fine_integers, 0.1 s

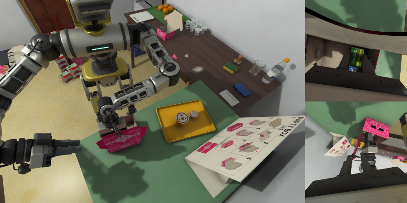R 506 -159 1046, 3 87 -50, -86 -24 -46, 27. L 469 -34 885, 32 0 -95, 0 -100 0, 35. Base. Camera 735 -5 1570, -51 25 -82, 34 94 7
50611,-15904,104560,-18627,10729,5855,2683,46947,-3397,88522,30977,35,5128,3490,0,0,0

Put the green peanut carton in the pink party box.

50643,-15937,104550,-18624,10735,5858,2683,46940,-3297,86422,30967,46,5133,3362,-16,-3,2
